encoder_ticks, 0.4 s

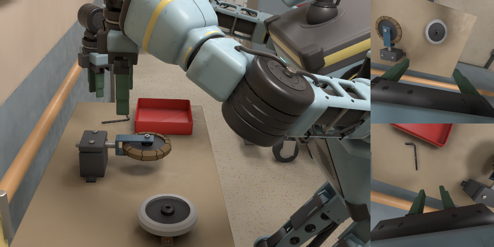R joints 130 20 -109 55 108 -86 -1, 656 -202 140, 1 0 -100, -54 84 -1, 36. L joints 131 36 -74 81 99 -116 49, 542 236 304, 0 0 -100, 0 100 0, 110. Torso joints 406. Base. Camera 494 931 580, -8 -90 -43, -100 6 6
3524,2279,813,2675,3273,1074,2039,36,3536,2456,1207,2972,3170,733,2606,110,406,0,0,2048

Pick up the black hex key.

3503,2374,797,2749,3245,1116,2135,36,3537,2456,1207,2972,3170,733,2606,110,406,0,0,2048
